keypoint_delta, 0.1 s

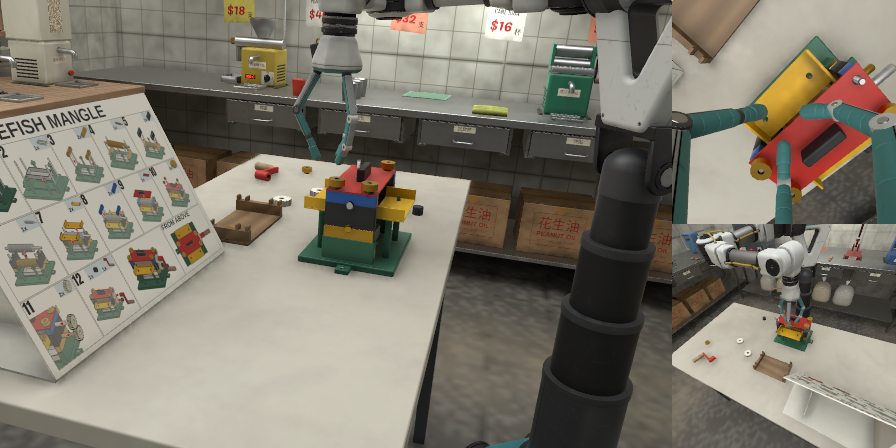R 7 240 1035, 0 100 0, 100 0 -2, 38, tips 0 -26 199, 22 13 199, -23 13 200. Base. Camera 413, 2 34 94, 100 -6 0

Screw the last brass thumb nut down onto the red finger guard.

R492514572495500495504500504t500500500i500500500m500500500 B500500500
